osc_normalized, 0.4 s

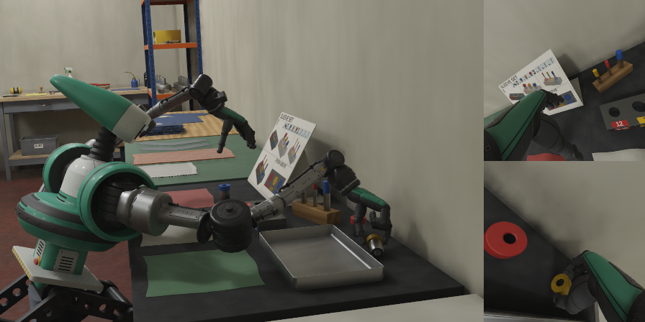R 671 -512 32, -19 -29 -94, 84 -54 0, 22, tips 15 20 124, 15 71 126, 6 43 68, -10 40 61, -21 40 55. L 573 9 215, 0 0 -100, -100 0 0, 96, tips 15 12 123, 21 -106 124, 4 -106 125, -13 -107 122, -28 -104 102. Base. Camera -314 -1609 526, 48 86 -19, 87 -49 -5

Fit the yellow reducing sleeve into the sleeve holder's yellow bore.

[-0.035, -0.056, 0.141, -0.015, 0.020, 0.003, 0.84, 0.000, 0.000, 0.000, 0.000, 0.000, 0.000, 0.000, 0.000, -0.013, 0.001, 0.006, -0.005, 0.001, -0.001, -0.009, 0.000, 0.000, 0.000, 0.000, 0.000, 0.000, -1.00, 0.000, 0.000, 0.000, 0.000, 0.000, 0.000, 0.000, 0.000, 0.000, 0.000, 0.000, 0.000, 0.000, 0.000, 0.000, 0.000, 0.000, 0.000]
